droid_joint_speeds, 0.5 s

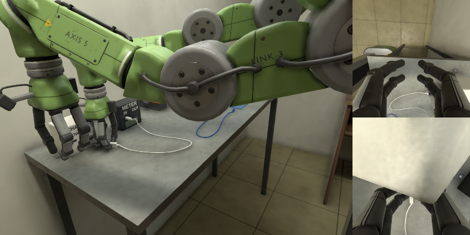R joints -33 45 23 18 147 104 -114, 577 126 16, 0 0 -100, 41 -91 0, 0, tips 18 -9 146, 18 6 146, -18 11 147, -18 -11 147. L joints 15 -24 86 54 66 -155 -128, 458 298 120, 1 0 -100, 100 1 1, 27, tips 18 21 147, 18 -21 147, -18 -21 146, -18 22 147. Torso joints 737. Base. Camera 26 495 343, 55 -74 -38, -82 -57 -5

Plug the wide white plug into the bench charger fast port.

[0.00, -0.08, 0.13, 0.03, -0.04, 0.08, 0.00, 1.00, 0.000, 0.006, -0.002, 0.000, -0.011, -0.003, 0.000, -0.012, -0.004, 0.000, 0.012, -0.005, 0.00, 0.00, 0.00, 0.00, 0.00, 0.00, 0.00, 0.79, 0.000, 0.000, 0.000, 0.000, 0.000, 0.000, 0.000, 0.000, 0.000, 0.000, 0.000, 0.000, 0.000, 0.000, 0.000, 0.000]
